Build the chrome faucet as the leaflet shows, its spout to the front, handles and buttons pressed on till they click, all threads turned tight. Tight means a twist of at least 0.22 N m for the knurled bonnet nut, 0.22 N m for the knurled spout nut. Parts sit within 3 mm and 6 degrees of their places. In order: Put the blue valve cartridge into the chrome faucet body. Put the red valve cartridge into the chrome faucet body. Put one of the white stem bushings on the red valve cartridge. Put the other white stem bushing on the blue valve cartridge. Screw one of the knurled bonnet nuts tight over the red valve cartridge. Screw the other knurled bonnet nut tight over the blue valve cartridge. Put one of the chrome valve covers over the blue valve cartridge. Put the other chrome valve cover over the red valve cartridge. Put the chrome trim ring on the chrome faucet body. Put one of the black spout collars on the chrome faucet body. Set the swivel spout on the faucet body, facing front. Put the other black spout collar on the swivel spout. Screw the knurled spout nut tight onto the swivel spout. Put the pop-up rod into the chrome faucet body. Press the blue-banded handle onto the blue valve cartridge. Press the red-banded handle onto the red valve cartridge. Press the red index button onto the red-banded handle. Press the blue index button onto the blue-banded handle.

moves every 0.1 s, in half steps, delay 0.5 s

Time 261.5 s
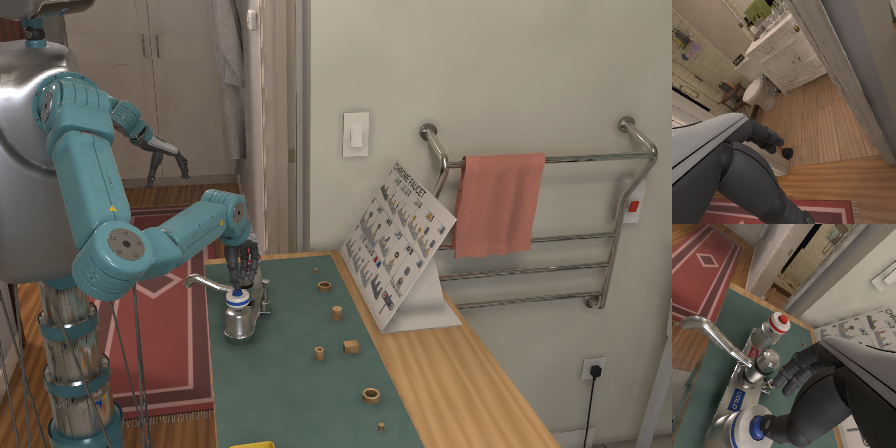C524 R458665550499600498530503595036t516523624i524574625m506574625e424611461 L387658686500600500429500429096t515512623i521394624m504394625e304585689

R500460500
R499478498t500501500
hold
hold
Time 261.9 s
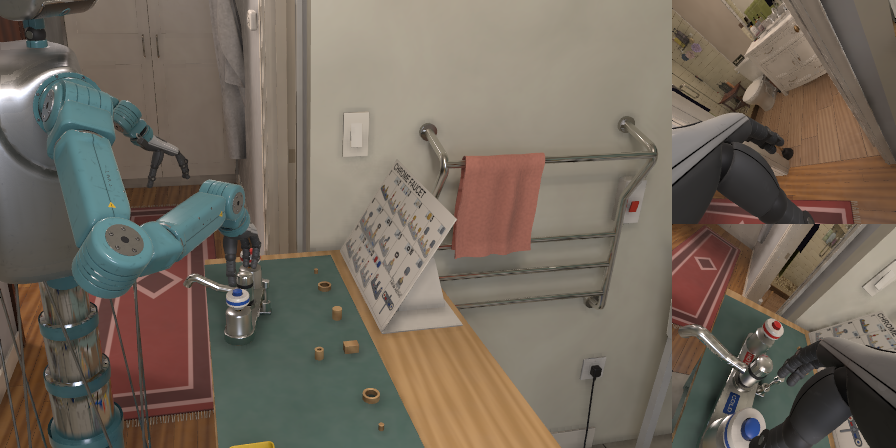C524 R458656549500600499530501595072t515501625i524589626m506589625e426607460 L387658686500600500429500429096t515512623i521394624m504394625e304585689

hold
hold
hold
hold
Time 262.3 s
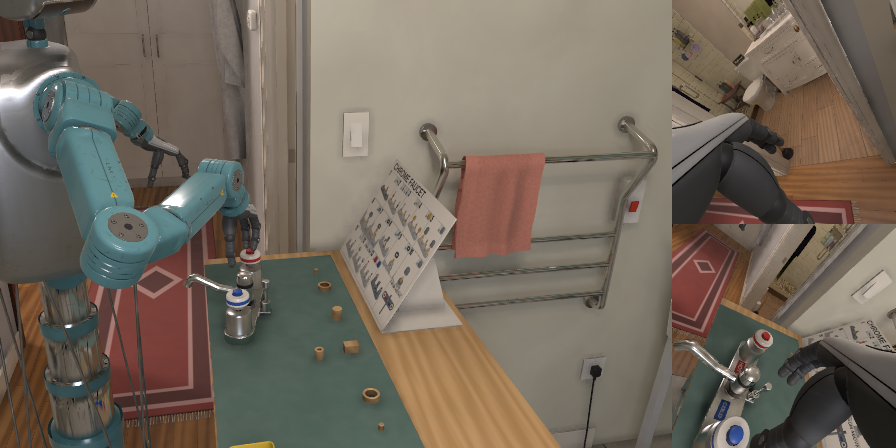C524 R458649549500600499530501595070t515504625i524589626m506589625e428604459 L387658686500600500429500429096t515512623i521394624m504394625e304585689

hold
hold
hold
hold
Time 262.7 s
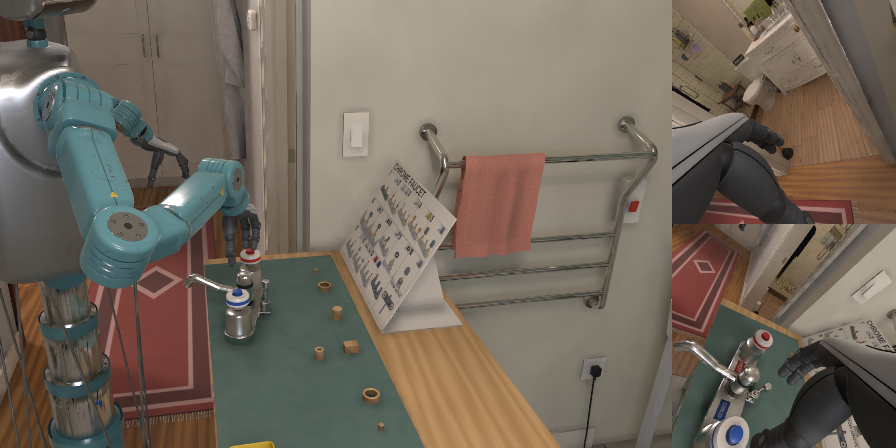C524 R458649549500600499530501595070t515504625i524589626m506589625e428604459 L387658686500600500429500429096t515512623i521394624m504394625e304585689

hold
hold
hold
hold
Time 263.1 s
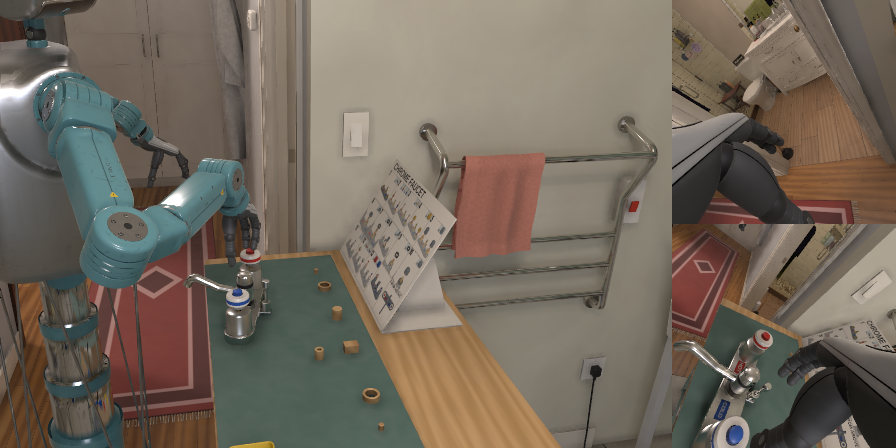C524 R458649549500600499530501595070t515504625i524589626m506589625e428604459 L387658686500600500429500429096t515512623i521394624m504394625e304585689

done
